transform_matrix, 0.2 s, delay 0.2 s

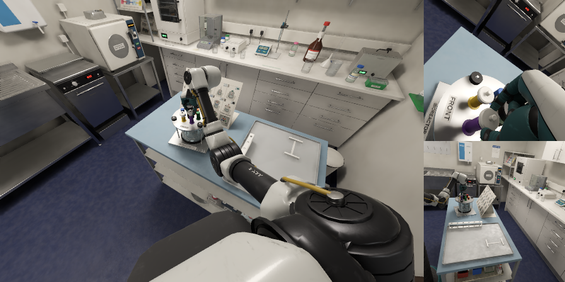R 625 -178 241, 0 2 -100, 85 53 2, 15, tips 14 25 124, 15 65 125, 7 45 63, -10 43 56, -22 42 51. Base. Head -25 50. Camera 63 -36 688, 58 -27 -77, -42 -91 0
matrix: -0.527 0.850 0.005 0.625 0.849 0.527 0.022 -0.178 0.016 0.015 -1.000 0.241; gripper: 0.015; thumb: 0.014 0.025 0.124; index: 0.015 0.065 0.125; middle: 0.007 0.045 0.063; ring: -0.010 0.043 0.056; little: -0.022 0.042 0.051
base: 0.000 0.000 0.000
head: -0.437 0.871

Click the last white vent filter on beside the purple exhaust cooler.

matrix: -0.527 0.850 0.005 0.625 0.850 0.527 0.022 -0.178 0.016 0.016 -1.000 0.234; gripper: 0.001; thumb: 0.017 0.062 0.108; index: 0.022 0.030 0.108; little: -0.021 0.042 0.051
head: -0.435 0.872
